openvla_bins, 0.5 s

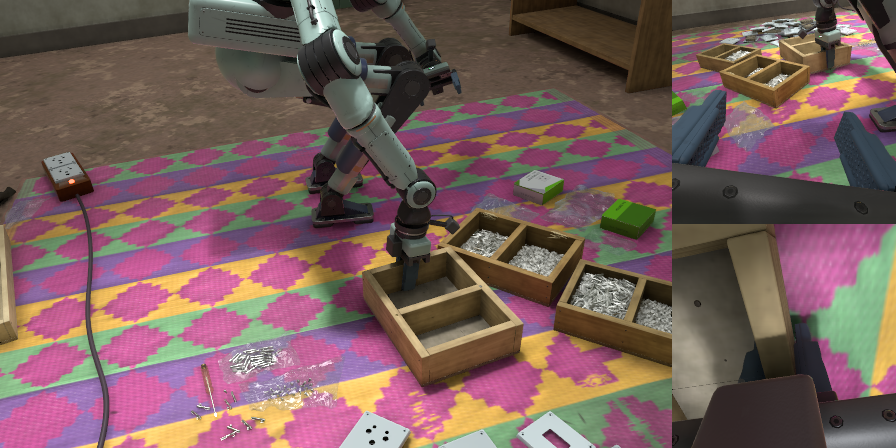R 149 121 1287, -3 85 52, -35 -49 79, 20. L 286 -360 1658, 3 64 -76, -94 27 20, 94. Camera 829, -8 -85 -53

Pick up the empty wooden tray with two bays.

106 73 86 162 105 131 28 128 128 128 128 128 128 255
